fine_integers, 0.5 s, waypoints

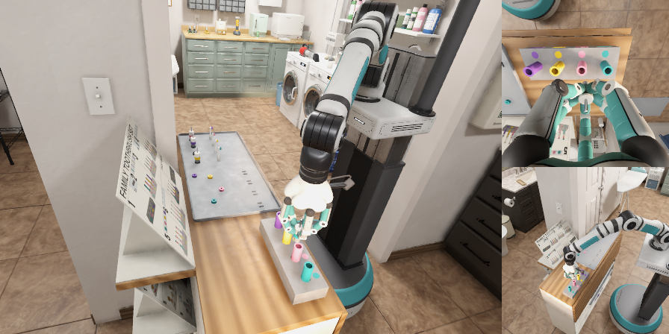R 572 451 163, -1 0 -100, 86 51 -1, 18, tips 0 -15 146, 15 -4 146, 10 14 146, -11 15 146, -16 -5 146. Base. Camera 902 851 632, -35 -77 -53, -93 37 9
57237,45148,16349,-15605,-27218,79,1756,0,-1454,14615,1466,-439,14615,1027,1419,14627,-1087,1470,14639,-1560,-460,14616,0,0,0

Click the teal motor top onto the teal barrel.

56305,50751,14096,-15493,-27331,22,1502,0,1029,12921,-1767,568,11852,-1162,-1398,12023,1106,-1346,11938,1737,583,11931,-22,-18,-1
